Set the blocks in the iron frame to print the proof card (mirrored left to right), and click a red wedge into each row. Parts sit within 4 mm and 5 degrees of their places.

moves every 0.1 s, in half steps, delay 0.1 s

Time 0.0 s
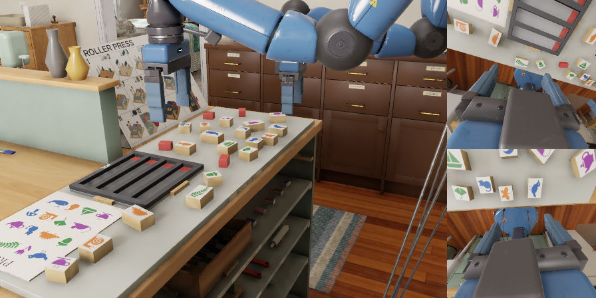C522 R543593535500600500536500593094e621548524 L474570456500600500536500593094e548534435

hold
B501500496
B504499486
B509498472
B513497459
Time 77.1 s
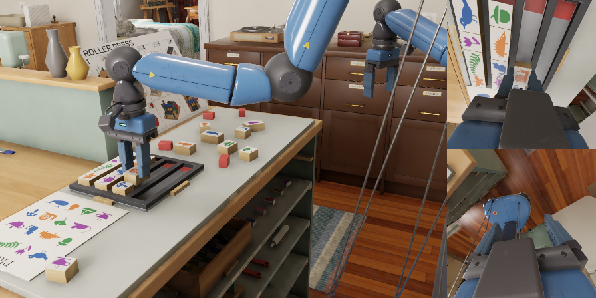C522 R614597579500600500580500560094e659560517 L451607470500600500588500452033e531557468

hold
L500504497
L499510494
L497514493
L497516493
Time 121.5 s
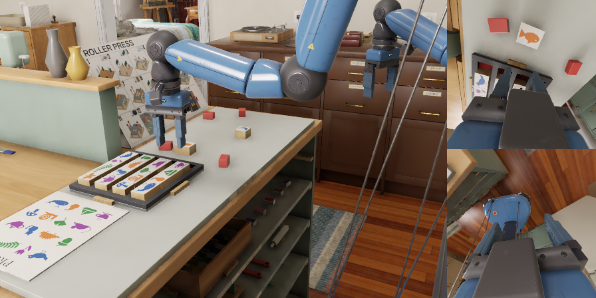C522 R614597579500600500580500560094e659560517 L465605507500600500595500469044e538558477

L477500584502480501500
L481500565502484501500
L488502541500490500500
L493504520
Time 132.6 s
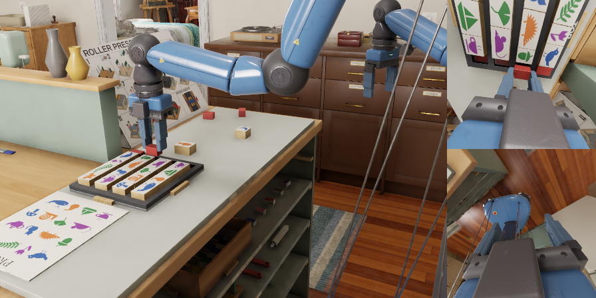C522 R614597579500600500580500560094e659560517 L456607504501600500412501548033e531556478

hold
L503500500500500500500
hold
L500500500
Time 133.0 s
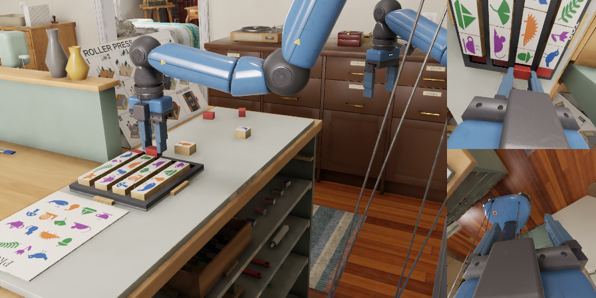C522 R614597579500600500580500560094e659560517 L456607504500600500412500548033e531556478

L498500499
L497502493
L497504488
L497512490
L498518496
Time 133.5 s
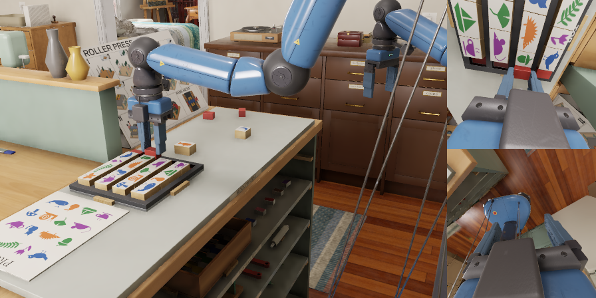C522 R614597579500600500580500560094e659560517 L455608503500600500412500548033e531556478

L500518500
L500518500
L500516500
L500516497
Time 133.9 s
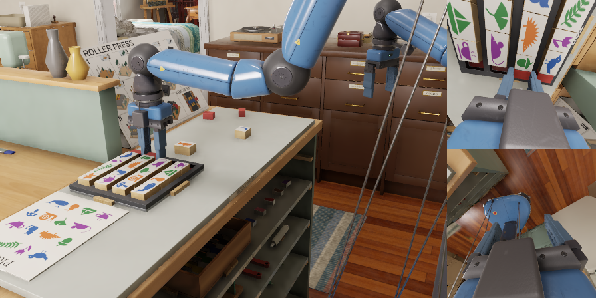C522 R614597579500600500580500560094e659560517 L455611503500600500412500548033e531556478

L500518497
hold
L500512497
L500504497
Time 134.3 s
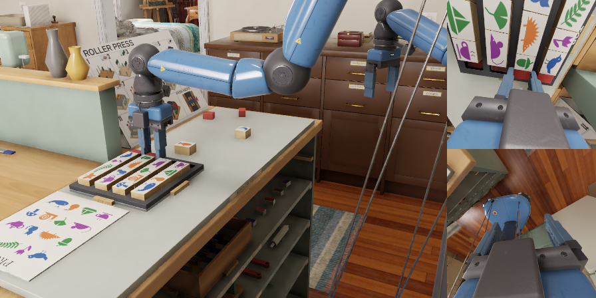C522 R614597579500600500580500560094e660560517 L455612503499600500412499548033e531556478

L500500497
L500496497
L500494497
hold
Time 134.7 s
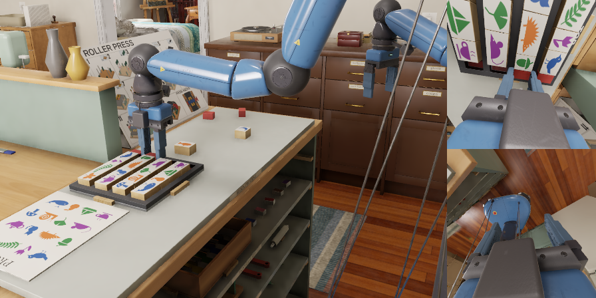C522 R614597579500600500580500560094e659560517 L455612503500600500412499548033e531556478

hold
L500496497
L500500497498500499510
L500500497498500499506
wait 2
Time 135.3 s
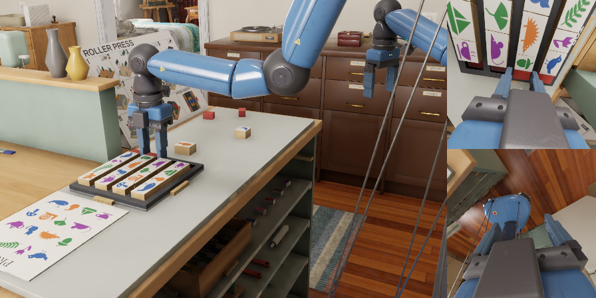C522 R614597579500600500580500560094e659560517 L455612503500600500412500548043e531556478

L500498500
L500490500
L500480500
L502470501
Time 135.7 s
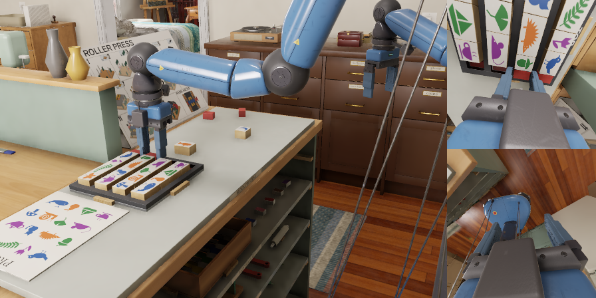C522 R614597579500600500580500560094e659560517 L455610502500600500412500548039e531556478

L502466504500500500506
L506478519
L513492541500498500500
L524498569500496500500
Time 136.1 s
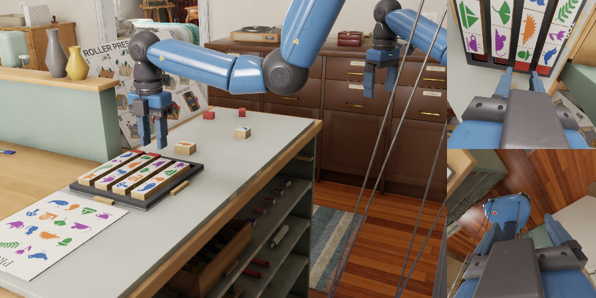C522 R614597579500600500580500560094e659560517 L456605505500600500412500547039e531556478

L532500592500494500500
L536500607500492500500
L537500613501492498500
L539500614501492498500
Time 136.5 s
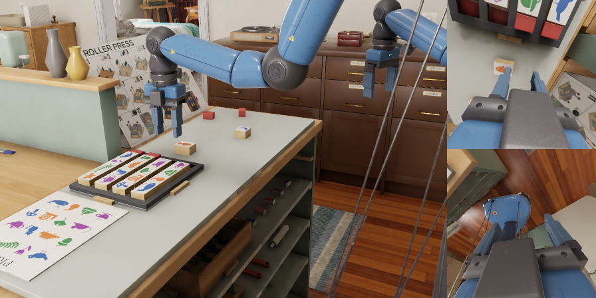C522 R614597579500600500580500560094e659560517 L463605527500600499410500543045e532555485

L539498614502492501500
L539498614502492501500
L539500614501492498500
L539500617501494498500
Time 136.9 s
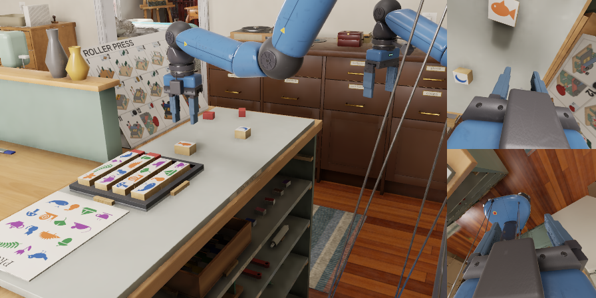C522 R614597579500600500580500560094e659560517 L472605552500600499407500537045e530552496

L538498616502494501500
L537498613502492501500
L537498610500492500500
L533498595501494498500
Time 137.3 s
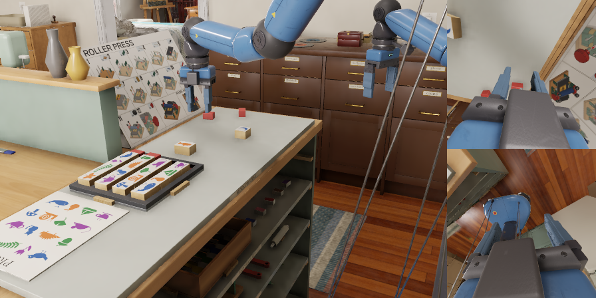C522 R614597579500600500580500560094e659560517 L481605577500600499405500532045e528544511

L525500575503496500500
L516502546502496501500
L506502522
L503504507
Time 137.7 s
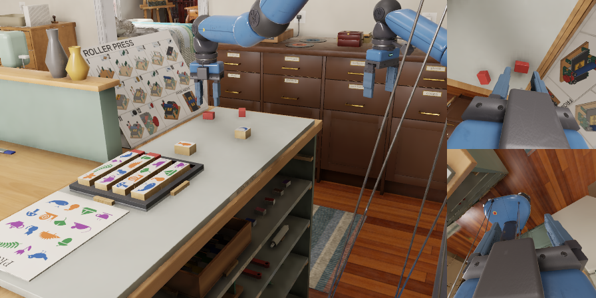C522 R614597579500600500580500560094e659560517 L486605592500600499404500528045e527533524

L500506500
hold
hold
L500500500
hold
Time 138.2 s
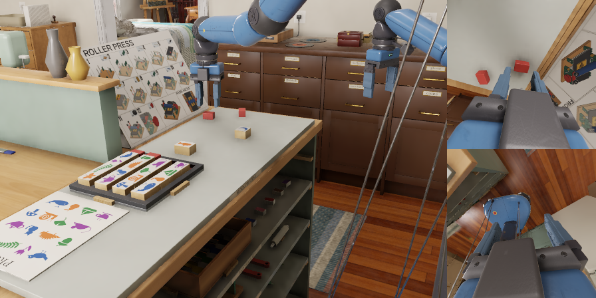C522 R614597579500600500580500560094e659560517 L486606592500600500404500529045e527532525

L500502500
L500514500
L500526500
L500528500500502500500
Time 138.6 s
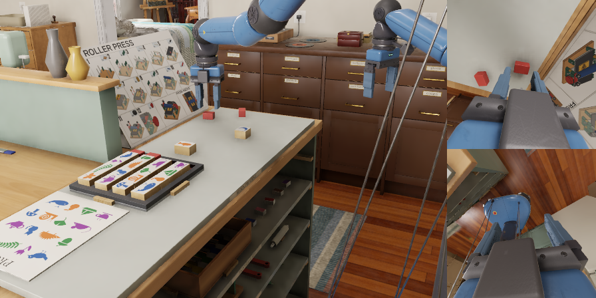C522 R614597579500600500580500560094e659560517 L486609592500600500404500529045e526532526

L500524500500502500479
L500514500
hold
hold
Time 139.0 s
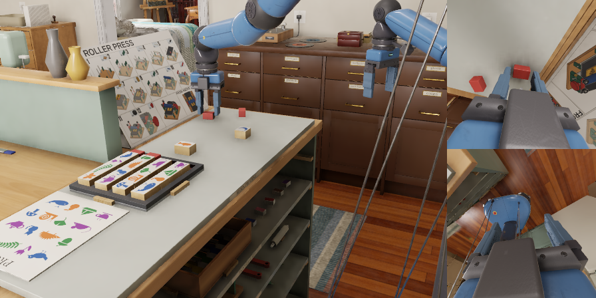C522 R614597579500600500580500560094e659560517 L486613592500600500404500529045e525529528

hold
hold
hold
L497490493
L496478482
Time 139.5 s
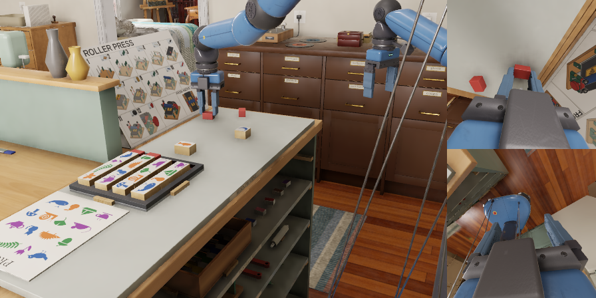C522 R614597579500600500580500560094e659560517 L486613592500600500404500529033e525529528

L491466457500502500500
L488460430500504500500
L481466403500506500500
L477478380500508500500
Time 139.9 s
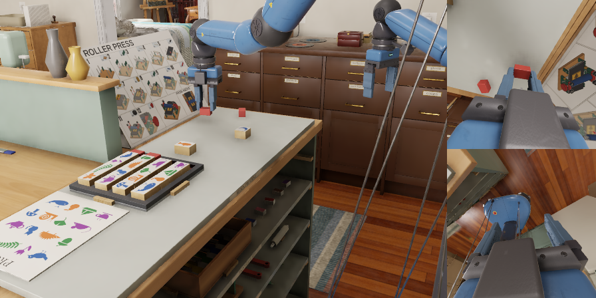C522 R614597579500600500580500560094e659560517 L484606583500600500405500531033e528540517

L475492369498508499500
L474498368498508499500
L471500369498508499500
L472502367498508499500
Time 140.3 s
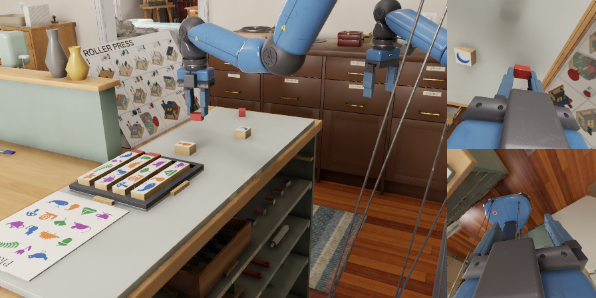C522 R614597579500600500580500560094e659560517 L478603556500600501407500536033e533552498

L474502368499508502500
L474502368499508502500
L472500367498508499500
L473500370498508499500
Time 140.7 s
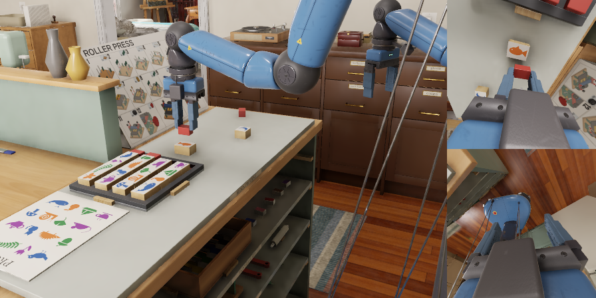C522 R614597579500600500580500560094e659560517 L472603527500600501409499542033e538558483

L477508385497508500500
L480514407497506500500
L487516439499504502500
L493516468
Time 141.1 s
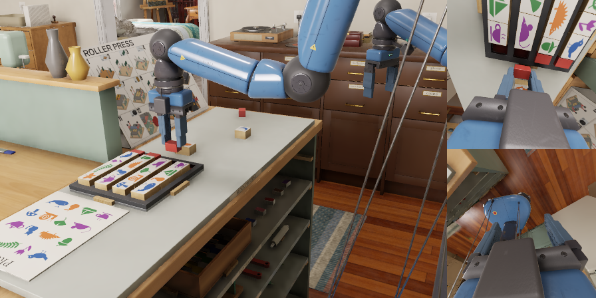C522 R614597579500600500580500560094e659560517 L468604502500600500412500547033e541559475

L497514488
L500508497
L500504500
hold
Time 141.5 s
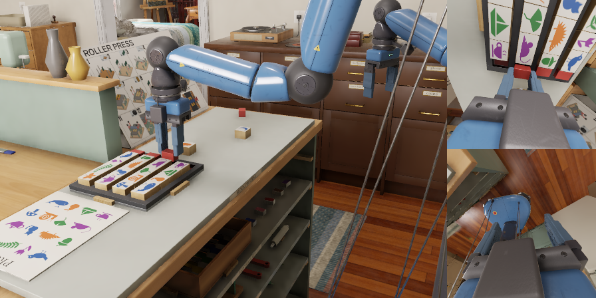C522 R614597579500600500580500560094e659560517 L467607498500600500412500548033e542560474

hold
L497502493
L495506489
L496512492
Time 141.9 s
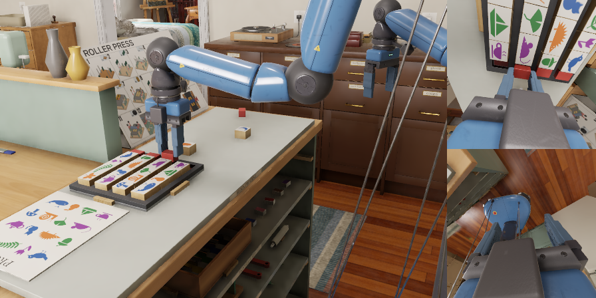C522 R614597579500600500580500560094e659560517 L466608498500600500412500548033e542560474

L498516499
L500518500
L500518500
L498516499
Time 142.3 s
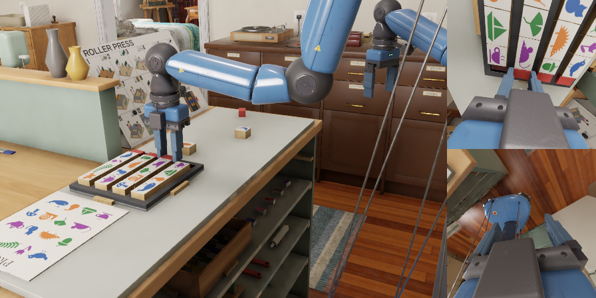C522 R614597579500600500580500560094e659560517 L466611497500600500412500548033e542560474

L498518499
L498520499
hold
L500514497
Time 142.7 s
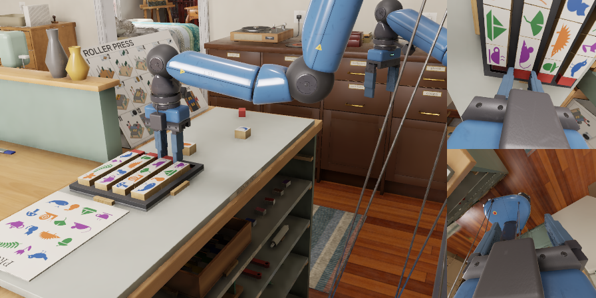C522 R614597579500600500580500560094e660560517 L466611497499600500412499548033e542559474

L500506497
L500502497
L500498497
hold
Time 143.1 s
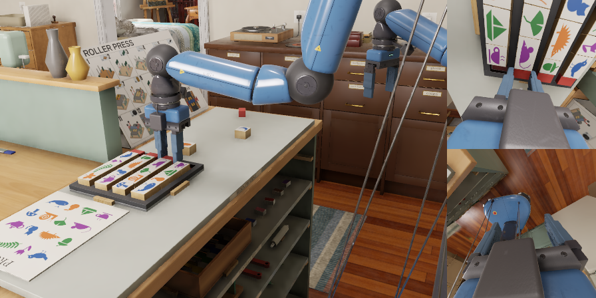C522 R614597579500600500580500560094e659560517 L466611497500600500412500548033e542560474

L498496499
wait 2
L498498499
L500500497501500498510
L500500497501500498506
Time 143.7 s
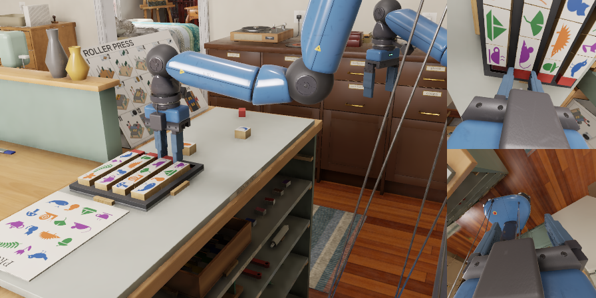C522 R614597579500600500580500560094e659560517 L466611497500600500412500548033e542560474

hold
hold
L498500499
hold
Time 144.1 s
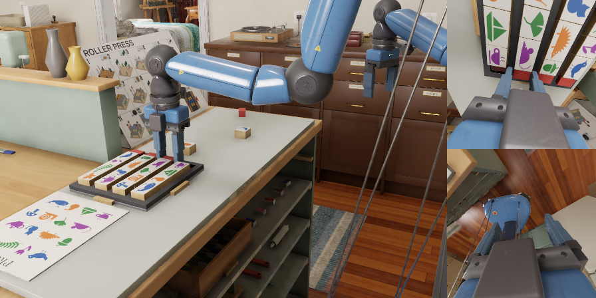C522 R614597579500600500580500560094e659560517 L466611497500600500412500548039e542560474

L500496500
L502490501
L502480501
L503472507500502500500
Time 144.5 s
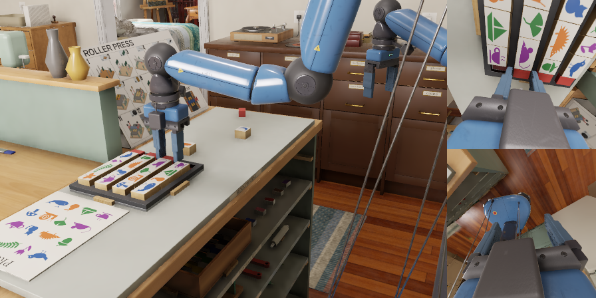C522 R614597579500600500580500560094e659560517 L466610497500600500412500548039e542560474

L507470517500506500506
L520480544500514500500
L533492570500522500500
L546498594500530500500
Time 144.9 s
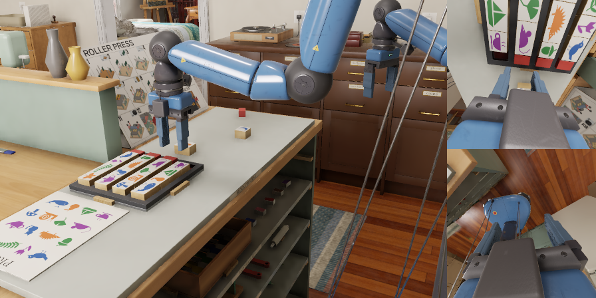C522 R614597579500600500580500560094e659560517 L469605504500600500416500554045e542560475

L554500610500536500500
L555500618500538500500
L554500620500538500500
L556500621501540498500
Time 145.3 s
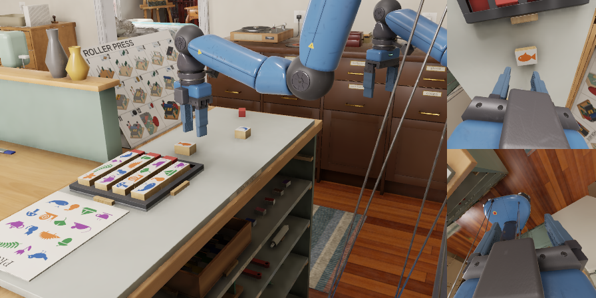C522 R614597579500600500580500560094e659560517 L481605528500600499434500575045e544559480

L557500620501540498500
L556498621503538500500
L556498621503538500500
L557498620500538500500
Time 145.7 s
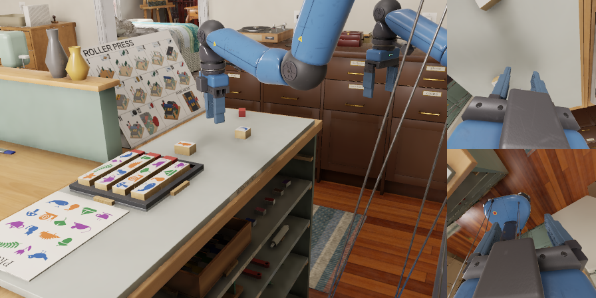C522 R614597579500600500580500560094e659560517 L493605555500600500459500591045e542557491

L557498620500538500500
L554498620503538500500
L552500616503538500500
L546500601501534498500
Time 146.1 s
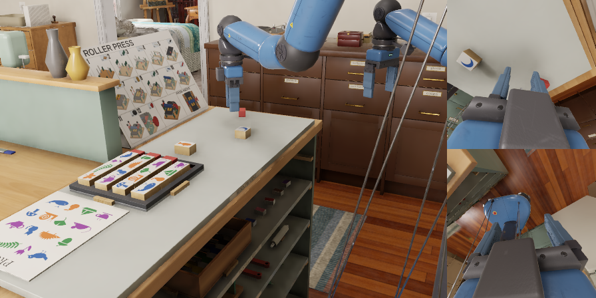C522 R614597579500600500580500560094e659560517 L506605581500600500487500599045e541550507

L536500580501526498500
L521500550503516500500
L511502523502508501500
L503504507
